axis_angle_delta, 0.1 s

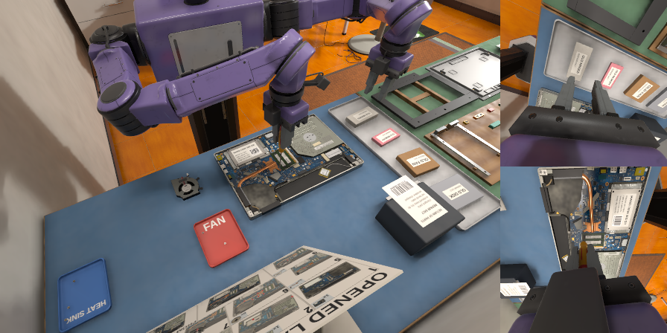R 445 97 936, 0 0 -100, -95 -31 0, 16. L 350 429 922, 0 0 -100, 93 37 0, 34. Base. Camera 846 -97 1390, -60 16 -78, 31 95 -4

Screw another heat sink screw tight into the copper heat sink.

right position: -0.1 0.0 -0.2; gripper: 0.0
left position: 0.0 0.0 0.0
